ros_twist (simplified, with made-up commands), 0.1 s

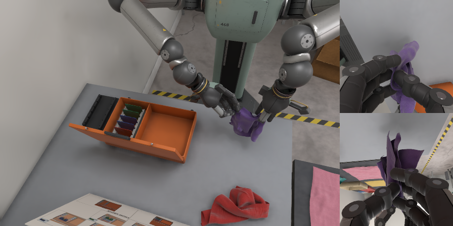R 546 45 189, 1 73 -68, -100 1 0, 0, tips 0 -4 143, 23 1 144, 0 12 148, -23 0 144. L 551 151 202, -5 -10 -99, 94 -34 -1, 0, tips 0 5 142, 23 -3 144, 0 -12 147, -23 -4 144. Base. Camera 1040 26 896, -51 -23 -83, -29 95 -9

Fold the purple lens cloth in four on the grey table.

right_twist: {linear: {x: 0.000, y: -0.003, z: 0.015}, angular: {x: -0.11, y: -0.02, z: 0.00}}
right_gripper: {position: 0.000}
right_thumb: {thumb_x: 0.000, thumb_y: 0.000, thumb_z: 0.000}
right_index: {index_x: 0.000, index_y: 0.000, index_z: 0.000}
right_middle: {middle_x: 0.000, middle_y: 0.000, middle_z: 0.000}
right_ring: {ring_x: 0.000, ring_y: 0.000, ring_z: 0.000}
left_twist: {linear: {x: -0.008, y: 0.006, z: -0.007}, angular: {x: 0.06, y: -0.01, z: 0.48}}
left_gripper: {position: 0.000}
left_thumb: {thumb_x: 0.000, thumb_y: 0.000, thumb_z: 0.000}
left_index: {index_x: 0.000, index_y: 0.000, index_z: 0.000}
left_middle: {middle_x: 0.000, middle_y: 0.000, middle_z: 0.000}
left_ring: {ring_x: 0.000, ring_y: 0.000, ring_z: 0.000}
cmd_vel: {linear: {x: 0.000, y: 0.000}, angular: {z: 0.00}}
